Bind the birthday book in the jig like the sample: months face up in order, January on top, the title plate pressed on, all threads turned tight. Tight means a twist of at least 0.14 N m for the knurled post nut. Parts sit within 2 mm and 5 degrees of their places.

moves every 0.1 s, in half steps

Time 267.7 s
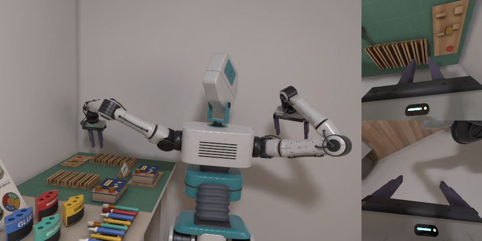C510 R650574584536582544423500563128e661564505 L380621638503595530401500510041e421550555

L418500531496440501500e494498558
L418500528497440500500e494502565
L418502528496440501500e495510572
L422502527496442501500
L428506525497444500500
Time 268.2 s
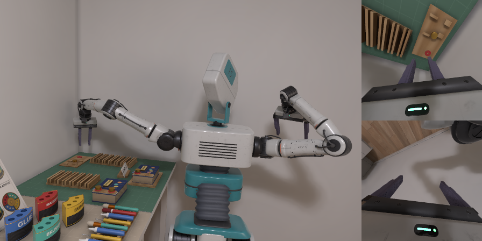C510 R650574584536582544423500563128e661564505 L358621646488596524411500455041e419553575

L441526518497444500500e494538565
L454550513497442500500e497538555
L470556508497450500500e502528542
L487546503498466501500e501514522
L497528500500482500500
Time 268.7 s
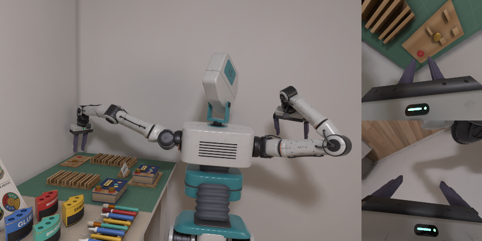C510 R650574584536583544423500563128e661564505 L349632648481597515437500423041e419561589

hold
L500502500
hold
hold
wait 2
L501518502
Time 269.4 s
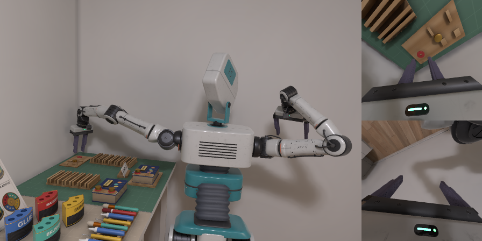C510 R650574584536582544423500563128e661564505 L350633648481597515439500421041e419561589

L501534502
L500538500
L500530500501500502500
L500516500
L500504500
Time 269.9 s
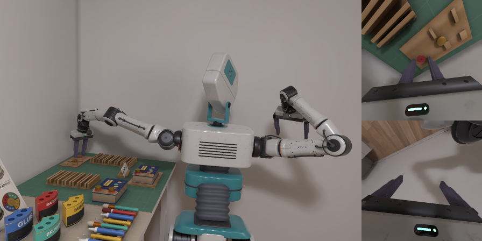C510 R650574584536582544423500563128e661564505 L350641648480597515439500421041e417564588

hold
L500500500500500500460
hold
hold
hold
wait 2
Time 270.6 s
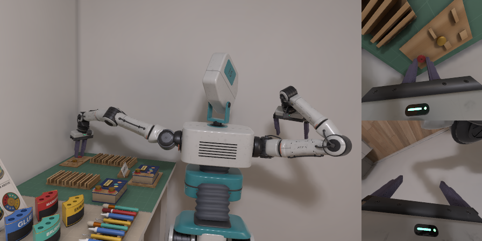C510 R650574584536582544423500563128e661564505 L350641648480597515439500421029e417564588

hold
hold
L501474502
L503448500
L508428497
L518422491e512454486
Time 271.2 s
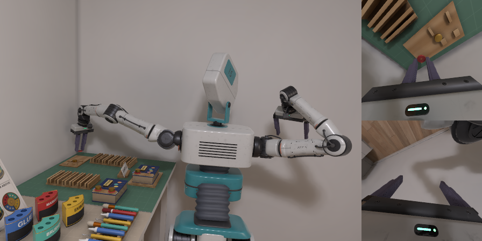C510 R650574584536582544423500563128e661564505 L351629648480597515439500421029e418560587

L540434480e519434463
L558454468e522428440
L568478458
L571494458
L560502467
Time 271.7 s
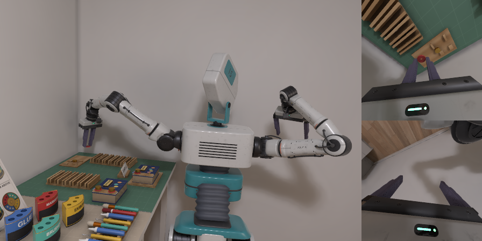C510 R650574584536582544423500564128e661564505 L367621639480597516439500421029e425542570

L545502476
L523502487
L506500495499500498500
hold
hold
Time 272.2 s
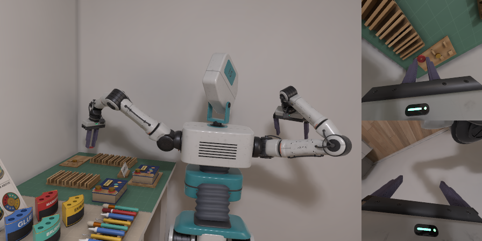C510 R650574584536583544423500563128e661564505 L372621636481597515439500421029e427539566

hold
hold
B499500504
B495500515
L500500500 B490500529
R499500498 L499500496 B484499544
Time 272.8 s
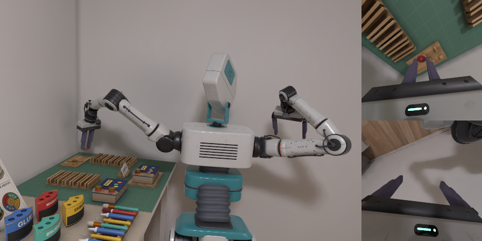C510 R648574587533583546419500558128e663564508 L366621622480597513444500417029e426539558

B480499555
R500500500 B478499564
L499500498 B477499568
L499500498500498500500 B476498569
B477498566
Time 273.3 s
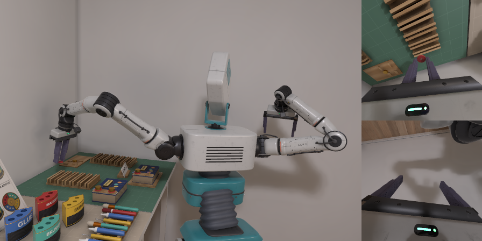C510 R636574598520583553407500536128e670563525 L355621561477597508467500406029e429539516

B480499559
B484499549
L500500503 B488499536
B492500522
L500500503
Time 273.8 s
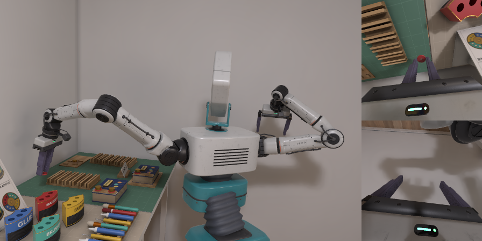C510 R628574603512583555403500522128e673563537 L356621525476597505481500402029e437539488

R500500500 L499502506
hold
hold
L500500497500502500500
hold
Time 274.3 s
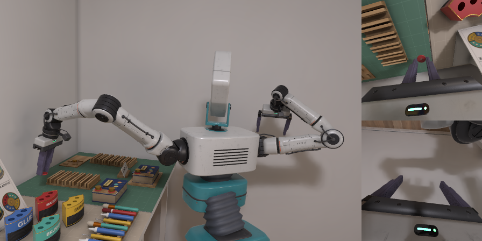C510 R629574603513582555403500523128e673564537 L356621527476597505480500402029e437539488

hold
L519500508500516500500
L538500516500532500500
L553498520500540500500
L564500524500546500500
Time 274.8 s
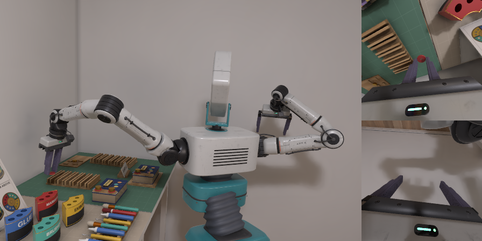C510 R629574603513583555403500523128e673564537 L365621530477597510457500410029e440539483

L569500528500554500500e528500464
L572500528500560497500e522506466
L571500526500560497500
L571500526500560497500
L572500525499562498500
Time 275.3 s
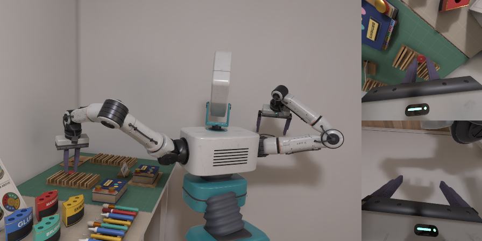C510 R629574603513583555403500523128e673564537 L385621538487597521415500448029e446541473

L574502527499562498500
L572500525502562499500e504520479
L572500525502562499500e502518483
L572500525499562498500e496520488
L572500525499562498500e491522492
